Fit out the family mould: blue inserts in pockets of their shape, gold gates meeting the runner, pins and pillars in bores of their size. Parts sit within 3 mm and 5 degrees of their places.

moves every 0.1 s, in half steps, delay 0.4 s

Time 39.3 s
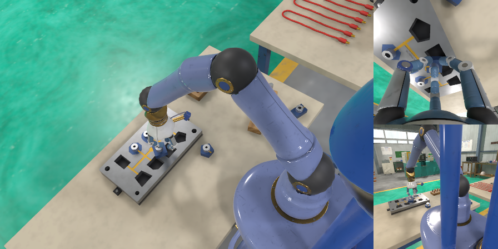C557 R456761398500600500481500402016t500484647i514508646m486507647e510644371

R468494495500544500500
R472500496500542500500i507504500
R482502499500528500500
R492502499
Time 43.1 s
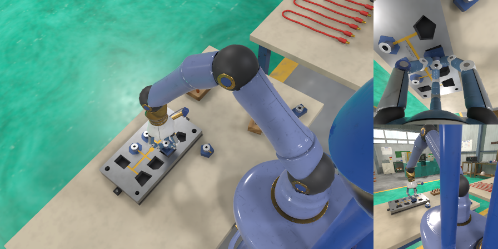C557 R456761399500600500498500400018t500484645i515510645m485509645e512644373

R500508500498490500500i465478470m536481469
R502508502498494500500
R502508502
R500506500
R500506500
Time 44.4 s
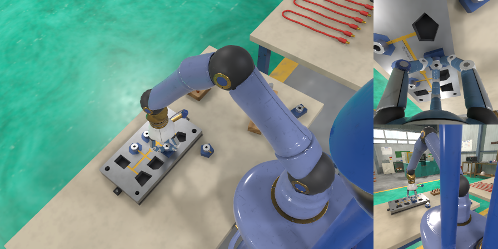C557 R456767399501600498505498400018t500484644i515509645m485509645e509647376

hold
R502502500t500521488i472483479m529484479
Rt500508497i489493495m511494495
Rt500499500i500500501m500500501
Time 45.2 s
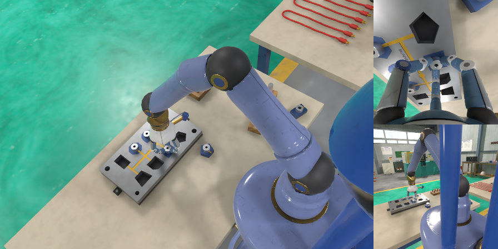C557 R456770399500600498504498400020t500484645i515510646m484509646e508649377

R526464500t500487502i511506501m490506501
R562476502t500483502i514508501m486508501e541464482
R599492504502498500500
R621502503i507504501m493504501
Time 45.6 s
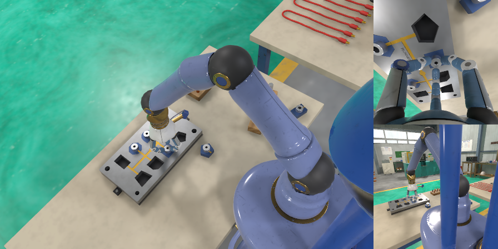C557 R457766399500600498505498400024t500481644i517511645m482511645e509648376

R623506502502500500500t500497500
R597512501
R562518502i501500500m499500500
R528516500m499500500
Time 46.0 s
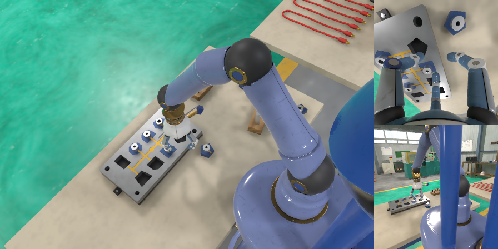C557 R472763399500600499505500400055t500464646i530518646m470518646e518640373

R510510500
R500504500
hold
hold
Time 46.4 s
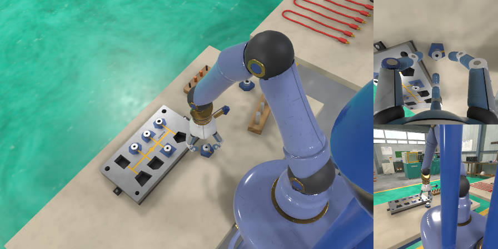C557 R490765399499600500505500400059t500462646i532519647m468519647e528636372

hold
hold
R500512500t500505500i495497500m505497500
R500526502t500511500i490494500m510494500
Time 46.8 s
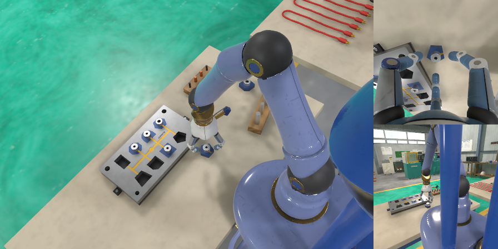C557 R490766399500600500505500400059t500462646i533519647m467519647e527636373

R500532502t500512500i490494500m511494500
R498528500t500512500i490494500m511494500
R500518498t500512500i489494500m511494500
R500512500t500504499i494496498m506496498
Rt500515494i480489490m519489490
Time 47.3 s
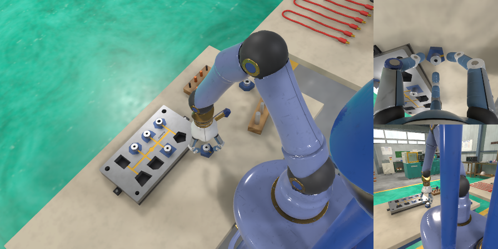C557 R490770400500600500505500400046t500469647i527516647m473515647e525637374

Rt500503500i499500500m501500500
Rt500511496i486492493m514492493
Rt500520490i475486484m526486484
R500490498t500522487i471483480m529483479
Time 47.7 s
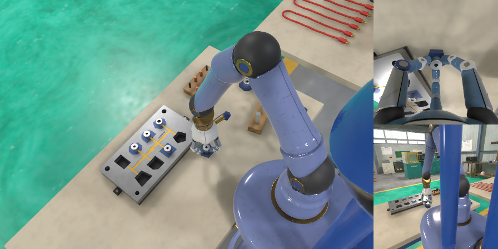C557 R490774400500600500505500400023t500481646i517510646m483510646e523640377

R498476500500504500500t500521488i473485481m527485481
R493450503500522500500t500521487m528484480
R489430506500542500500t500523486i470483478m530483477
R483438507500566500500t500526484i468481475m533481474
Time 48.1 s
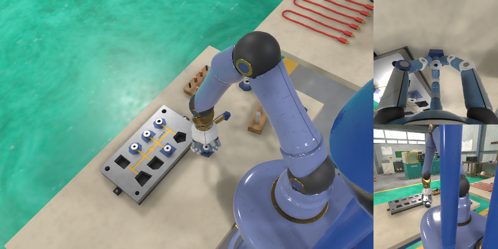C557 R490774400500600500505500400019t500483646i515509646m485509646e522640377

R480458511500584500500t500527482i466480471m535480470
R475480514498594500500
R474492512498596500500
R476498512500596498500t500527482i465480470m536479469
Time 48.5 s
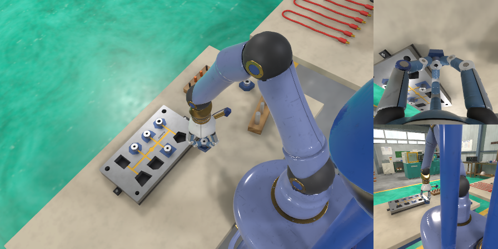C557 R488763400500600500484500401018t500483645i515509645m485509646e527636371

R476498512500596498500t500528482i464479469m536479468
R476498512500596500500e468510487
R476498512502596500500
R474498512502596500500
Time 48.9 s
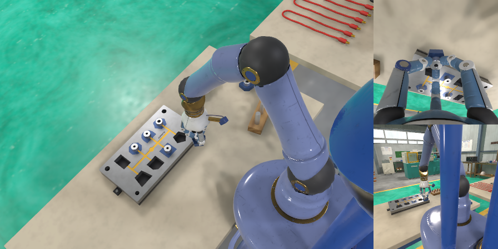C557 R483759403500600500425500434018t500484645i515509645m485509646e525635368

R476498512500596500500
R476498512500596500500
R476498512502596500500
R476498512502596500500
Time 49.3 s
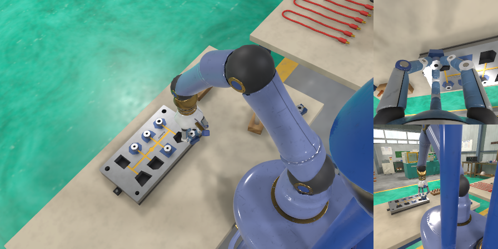C557 R478759406500600500400500499018t500484645i515509645m485509646e518637365

R476500512500596502500
R476502510500594502500
R478504511500586500500e464524482
R485506508500564500500
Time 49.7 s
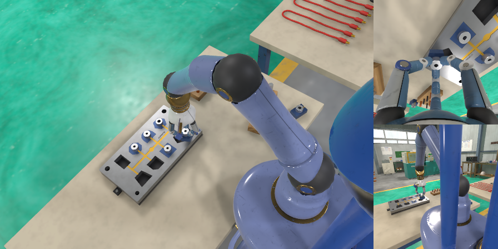C557 R473759408500600500424500565018t500484645i515509645m485509646e511640363

R489506506502542500500
R495502503502522500500
hold
R502500500
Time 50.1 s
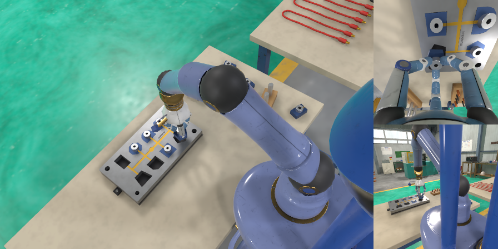C557 R468760411500600499478501598018t500484645i515509645m485509646e504645360

hold
hold
hold
hold
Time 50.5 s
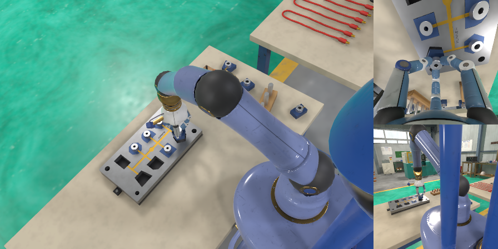C557 R467761411500600500492500600018t500484645i515509645m485509646e502646359

R500502498
R499506496502500500500
R499510496
R499508496
R500506498
R500506500
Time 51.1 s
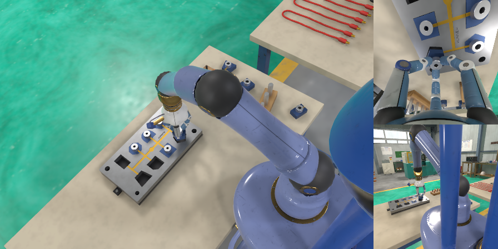C557 R467762411500600500492500600018t500484645i515509645m485509646e502647359

R500506500
R500508500
R500510500
R500514500
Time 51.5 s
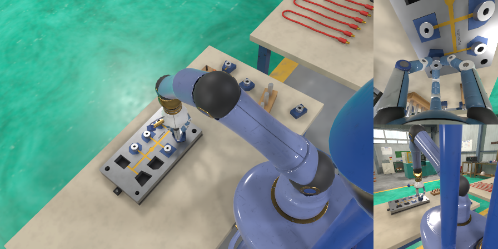C557 R467764411500600501492499600018t500484645i515509645m485509646e501647359

R500516500
R500514498
R500508498
R500504500
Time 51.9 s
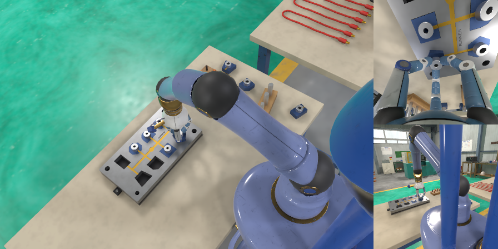C557 R467766411500600501492499600018t500484645i515509645m485509646e500648359

hold
Rt500527483i464480468m537480468
hold
hold
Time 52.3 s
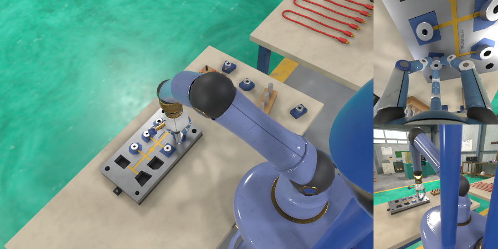C557 R467769411500600501492499600018t500484645i515509645m485509646e499650360

R500502500t500515493i479488487m521488487
Rt500499500i500499500m500499500
Ri501500500m499500500
R500496498t500499500i501501500m499501500
R500488498t500499499i501501499m499501499
R502476500t500498499i501501499m499501499
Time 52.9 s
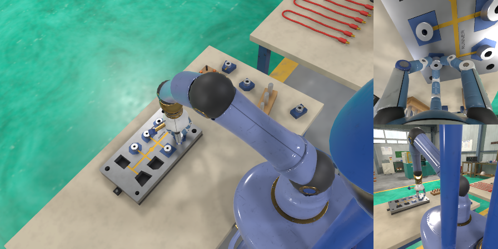C557 R467770411500600501492499600019t500483645i515509646m485509646e498650361

R507466507t500491500i508504500m492504500
R518464517t500485502i513507501m487507501
R544476541t500484502i514508501m486507501
R569490564t500489501
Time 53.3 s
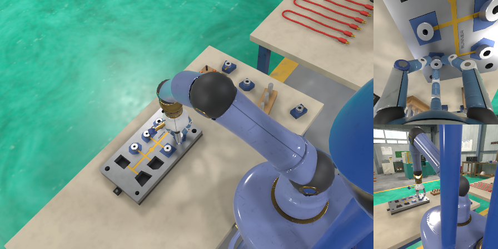C557 R467768411500600501492499600024t500481645i518511646m482511646e499650360

R586498581t500494500m495503500
R593500588
R597500590
R599500591
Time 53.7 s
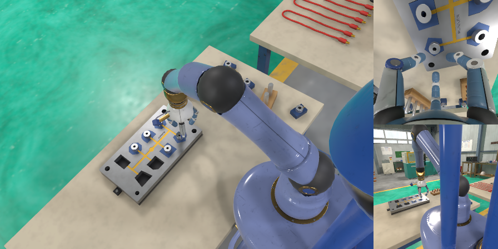C557 R473762417499600501492499600052t500466647i529517646m470517647e503646361

R599500591
R599500591e526520563
R599502591500500500500
R597504590
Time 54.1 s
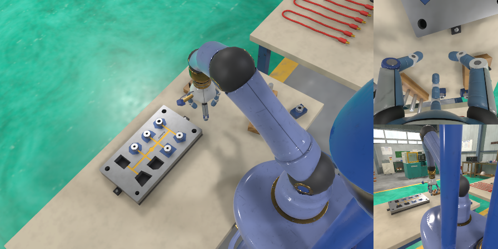C557 R493762435499600501492499600060t500462647i533519646m467519647e510646373

R593508588
R588512581500500498500
R567514559
R542514539
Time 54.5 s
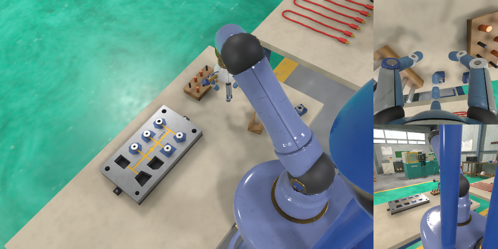C557 R515763454499600500492500600060t500462647i533519646m467519647e516650387

R520510517
R505506505
hold
hold
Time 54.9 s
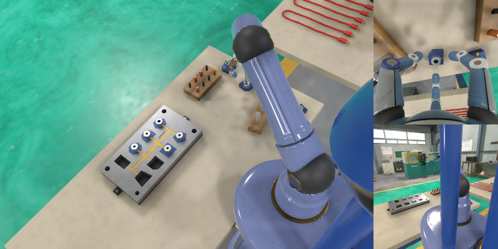C557 R531765469500600499492501600060t500462647i533519646m467519647e524657400

hold
hold
hold
hold
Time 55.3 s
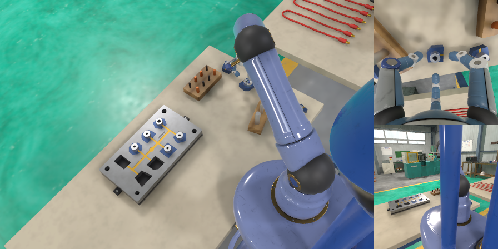C557 R533766470500600500492500600060t500462647i533519646m467519647e525659402

hold
hold
R498500500
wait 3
R502512498t500505500i496497500m505497500
R502524498t500511500i491494500m510494500
R500528498t500512500i490494500m510494500
R500526498t500512500i490494500m511494500
R502520498t500512500i490494500m511494500
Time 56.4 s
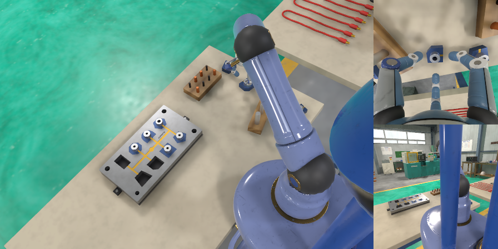C557 R532767470500600500492500600060t500462647i533519646m467519647e525659402

R500512500t500503499i496498499m504497499
Rt500514494i482490491m518490491
Rt500503500i497499500m501500500
Rt500499501i501501501m501500500
